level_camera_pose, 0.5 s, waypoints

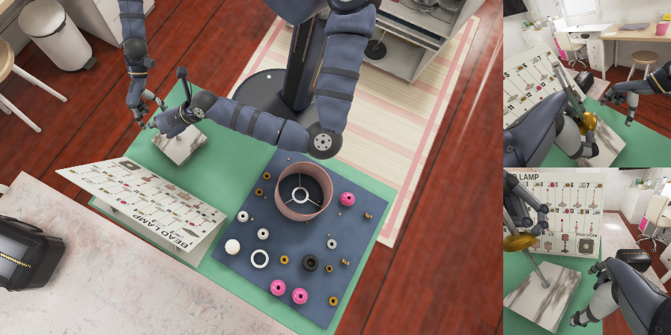R -335 1012 502, 44 82 -37, -64 0 -77, 59, tips 15 -4 125, 15 97 125, 6 43 75, -10 41 66, -22 39 59. L -252 913 441, -19 91 38, 90 0 44, 24, tips 16 -20 106, 16 -75 108, 7 -45 63, -10 -43 56, -22 -42 51. Base. Camera 1081, 0 95 30, 100 0 0
R416753375544582463436500423059t500500500i500500500m500500500r500500500l500500500 L437728360481591538590500544024t500500500i500500500m500500500r500500500l500500500 B500500500

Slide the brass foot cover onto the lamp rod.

Ri500499500 L437755360481591538589500545010t500493498i501508497
